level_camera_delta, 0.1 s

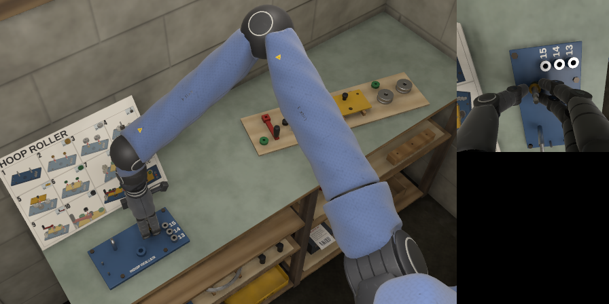R -258 1370 810, 1 100 0, 42 -1 -91, 16, tips 0 -19 177, 15 20 178, -15 18 178. Base. Camera 1407, -1 79 62, 100 2 0

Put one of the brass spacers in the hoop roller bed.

R502481501500500500512t500492500i500507500m500507500 B500500500
